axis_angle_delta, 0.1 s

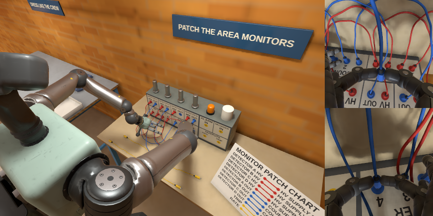R 743 -79 63, 54 14 -83, -6 99 13, 8, tips 0 -17 130, 23 77 145, 0 9 132, -23 77 145. L 607 148 153, 57 -4 -82, -1 100 -5, 9, tips 0 17 130, 23 -88 141, 0 -9 131, -23 -77 145. Base. Camera 35 -467 1071, 56 48 -68, 59 -80 -9

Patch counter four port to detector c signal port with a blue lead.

right position: 0.3 0.0 0.1; rotation: 0.07 1.00 -0.05 0.1; gripper: 0.0; thumb: 0.0 1.0 -0.5; index: 0.0 0.0 0.0; middle: 0.0 -1.6 -1.0
left position: 0.0 0.0 0.0; gripper: 0.0; thumb: 0.0 -1.0 -0.6; index: 0.0 0.0 0.0; middle: 0.0 1.4 -0.8; ring: 0.0 0.0 0.0
